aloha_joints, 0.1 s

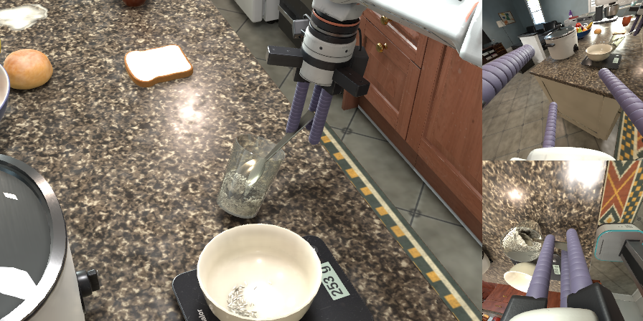R joints 112 -3 -77 95 107 -93 -14, 507 -616 105, 16 1 -99, -73 -67 -13, 24. L joints 101 61 75 127 -2 12 87, 609 32 229, 57 -81 -12, -82 -57 0, 116. Torso joints 733. Camera 902 75 735, -29 -69 -66, -92 38 1
[1.769, 1.062, 1.300, 2.216, -0.028, 0.205, 1.526, 1.00, 1.949, -0.044, -1.345, 1.663, 1.865, -1.630, -0.246, 0.21, 0.733]

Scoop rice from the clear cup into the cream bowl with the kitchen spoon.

[1.770, 1.062, 1.300, 2.216, -0.027, 0.205, 1.526, 1.00, 2.010, 0.003, -1.313, 1.692, 1.907, -1.644, -0.295, 0.00, 0.733]
